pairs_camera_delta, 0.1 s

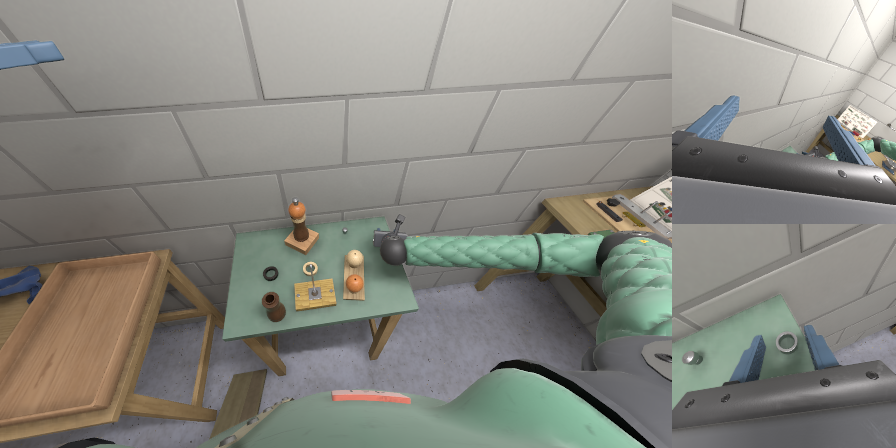R 194 31 944, 9 -24 97, 99 8 -7, 51. L -425 -249 355, 63 -54 55, 77 38 -51, 110. Head -9 49. Camera 789, 0 -65 -76

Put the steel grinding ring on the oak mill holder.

R: position x=+1 y=+7 z=+27 rotation rx=-0.1 ry=-0.1 rz=+0.0 | L: position x=+0 y=-1 z=+2
